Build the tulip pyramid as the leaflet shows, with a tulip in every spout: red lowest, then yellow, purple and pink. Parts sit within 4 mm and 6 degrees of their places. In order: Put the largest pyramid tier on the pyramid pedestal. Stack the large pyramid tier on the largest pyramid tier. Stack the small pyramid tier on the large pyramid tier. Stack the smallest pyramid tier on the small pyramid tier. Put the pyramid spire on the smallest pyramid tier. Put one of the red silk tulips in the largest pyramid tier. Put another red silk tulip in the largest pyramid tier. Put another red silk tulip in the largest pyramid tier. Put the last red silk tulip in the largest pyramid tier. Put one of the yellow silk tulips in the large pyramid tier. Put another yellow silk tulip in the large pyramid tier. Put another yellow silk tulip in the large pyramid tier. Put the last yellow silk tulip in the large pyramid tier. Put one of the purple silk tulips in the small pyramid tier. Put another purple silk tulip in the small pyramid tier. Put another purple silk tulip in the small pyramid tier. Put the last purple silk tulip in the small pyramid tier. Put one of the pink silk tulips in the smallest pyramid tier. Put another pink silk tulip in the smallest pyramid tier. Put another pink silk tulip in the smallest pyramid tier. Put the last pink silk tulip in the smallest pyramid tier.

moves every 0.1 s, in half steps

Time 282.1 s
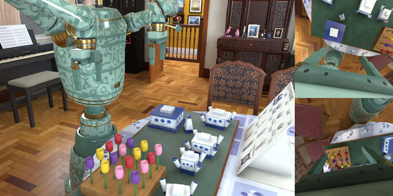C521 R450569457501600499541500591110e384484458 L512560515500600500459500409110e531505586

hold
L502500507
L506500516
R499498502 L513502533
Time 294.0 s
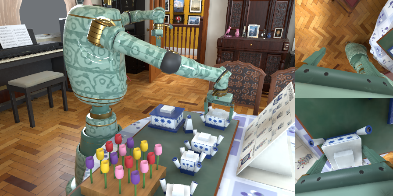C521 R591632529509599514414500552110e523556491 L519569662500600500503500400110e467521711

R500524500
R500514500
hold
hold
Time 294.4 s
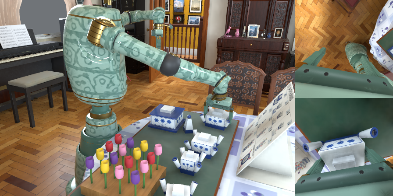C521 R591635529509599514414500552110e523558493 L519569662500600500503500400110e467521711

hold
R498498499501500498480
hold
hold
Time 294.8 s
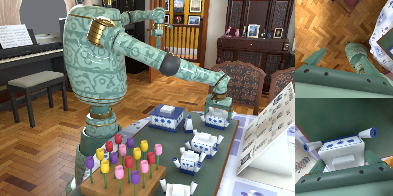C521 R591635529510598514414501552100e523558492 L519569662500600500503500400110e467521711

hold
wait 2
R500488500
R500476500
R498450499
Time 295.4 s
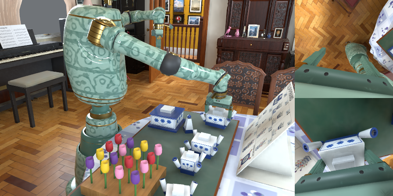C521 R591633529510598514415501552100e523557491 L519569662500600500503500400110e467521711

R490430499498500499500
R473410500496500501500
R454406501493498502500
R430414503493498502500e484444441
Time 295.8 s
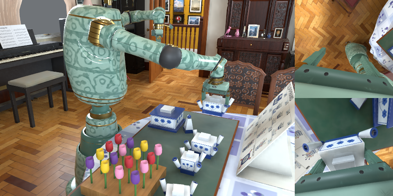C521 R584615529510599510414503552100e522548481 L519569662500600500503500400110e467521711

R412432501493496502500e478450441
R398450499495494503500e470462439
R390466499499494504500e465474442
R384482497503494503500
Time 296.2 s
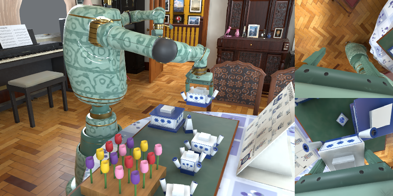C521 R562606529509599508413504549100e515540468 L519569662500600500503500400110e467521711

R385490493506492502500
R385494493508490502500
R389494495508490502500
R402496494508492502500
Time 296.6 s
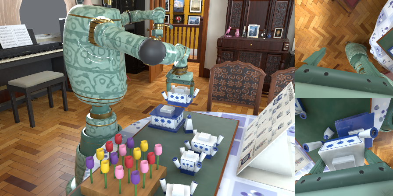C521 R539606527508599514410501543100e505539457 L519569662500600500503500400110e466521711

R418498495
R437504496
R455510497
R475514499
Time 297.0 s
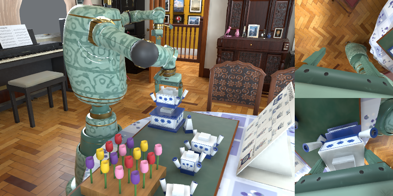C521 R528608526507599515409500542100e498540452 L519569662500600500503500400110e466521711

R490514499
R498508499
R500502500
hold
